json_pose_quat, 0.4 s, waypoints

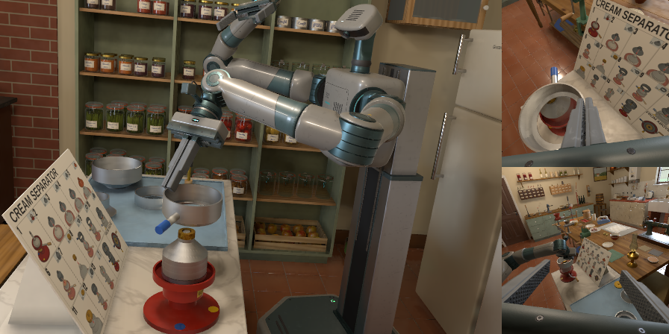R 464 -52 598, 55 77 -33, 73 -63 -27, 128. L 704 505 249, 44 48 -76, 74 -67 0, 3. Base. Camera 801 1526 601, -25 -93 -28, -97 23 9
{"right": {"position": [0.464, -0.052, 0.598], "rotation": [0.338, -0.769, -0.267, -0.472], "gripper": 0.128}, "left": {"position": [0.704, 0.505, 0.249], "rotation": [0.140, -0.857, -0.380, -0.318], "gripper": 0.003}, "base": [0.000, 0.000, 0.000]}

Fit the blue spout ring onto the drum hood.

{"right": {"rotation": [0.338, -0.769, -0.267, -0.473]}, "left": {"position": [0.732, 0.585, 0.258], "rotation": [0.206, -0.762, -0.543, -0.286], "gripper": 0.000}}
